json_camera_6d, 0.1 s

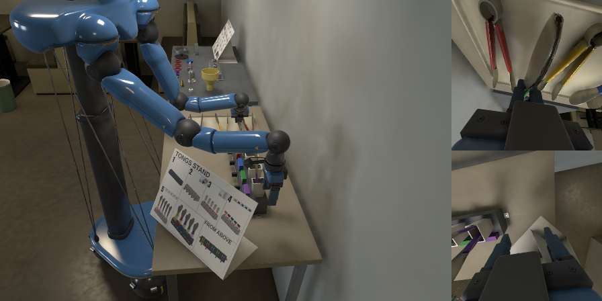R 155 155 1126, -4 81 58, 11 58 -81, 71. L 72 -176 1812, -4 36 93, -100 7 -7, 15. Base. Camera 992, 4 -81 -58
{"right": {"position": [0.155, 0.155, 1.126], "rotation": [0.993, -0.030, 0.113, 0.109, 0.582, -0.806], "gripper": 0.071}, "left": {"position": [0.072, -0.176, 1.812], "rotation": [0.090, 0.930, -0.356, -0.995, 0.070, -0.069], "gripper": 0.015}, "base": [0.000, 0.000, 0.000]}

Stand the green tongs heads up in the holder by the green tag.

{"right": {"position": [0.155, 0.155, 1.126], "rotation": [0.993, -0.030, 0.113, 0.109, 0.582, -0.806], "gripper": 0.071}, "left": {"position": [0.084, -0.181, 1.761], "rotation": [0.118, 0.881, -0.458, -0.992, 0.123, -0.020], "gripper": 0.007}, "base": [0.000, 0.000, 0.000]}
